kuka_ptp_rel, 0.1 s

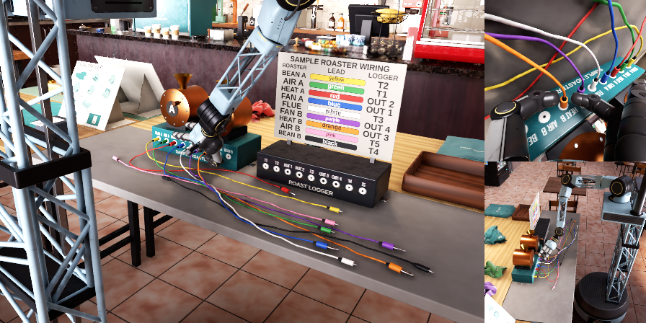R joints 30 97 31 104 -31 -27 -94, 625 186 48, 41 56 -72, -10 81 57, 18, tips 0 -22 158, 30 121 161, 0 20 160, -30 123 159. Torso joints 825. Base. Camera -429 -820 586, 73 58 -36, 63 -78 3

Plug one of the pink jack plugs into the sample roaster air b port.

PTP_REL {A1 0.55, A2 -0.79, A3 -0.39, A4 1.53, A5 -0.06, A6 -0.63, A7 -0.12}
GRIP(18.2)
SET_thumb({thumb_x 0.0, thumb_y 1.4, thumb_z -0.4})
